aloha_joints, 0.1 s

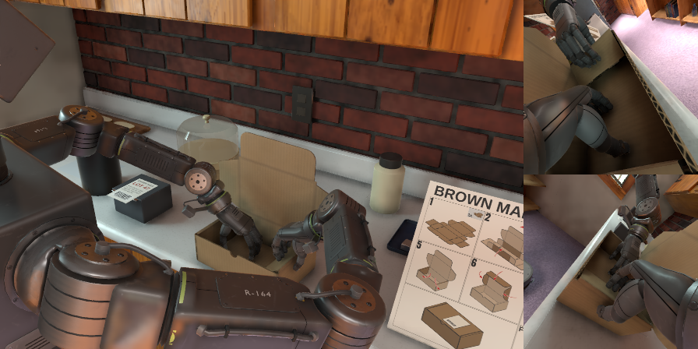R joints 67 40 -74 81 109 -64 -60, 536 -113 965, 0 10 -99, 0 99 10, 32, tips 13 17 104, 17 60 105, 3 64 104, -11 67 102, -23 69 92. L joints 84 32 -109 87 100 -32 -23, 536 39 914, 1 -1 -100, -35 94 -1, 60, tips 12 -1 104, 17 -73 105, 4 -74 105, -10 -76 102, -23 -77 91. Torso joints 781. Base. Camera -90 -613 1589, 65 60 -46, 68 -74 0
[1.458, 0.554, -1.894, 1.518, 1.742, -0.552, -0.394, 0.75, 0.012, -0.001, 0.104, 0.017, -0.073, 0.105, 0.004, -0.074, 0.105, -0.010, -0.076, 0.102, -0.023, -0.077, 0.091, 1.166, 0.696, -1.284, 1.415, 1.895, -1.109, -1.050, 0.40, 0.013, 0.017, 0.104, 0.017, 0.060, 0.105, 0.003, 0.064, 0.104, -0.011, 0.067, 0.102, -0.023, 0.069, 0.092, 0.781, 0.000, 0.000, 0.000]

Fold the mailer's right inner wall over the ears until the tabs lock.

[1.437, 0.544, -1.897, 1.494, 1.747, -0.550, -0.415, 0.72, 0.013, -0.004, 0.105, 0.017, -0.075, 0.106, 0.004, -0.075, 0.105, -0.010, -0.076, 0.102, -0.023, -0.077, 0.091, 1.167, 0.637, -1.295, 1.310, 1.910, -1.171, -1.123, 0.00, 0.015, 0.044, 0.096, 0.018, 0.050, 0.102, 0.003, 0.057, 0.103, -0.011, 0.060, 0.102, -0.023, 0.061, 0.092, 0.780, 0.000, 0.000, 0.000]
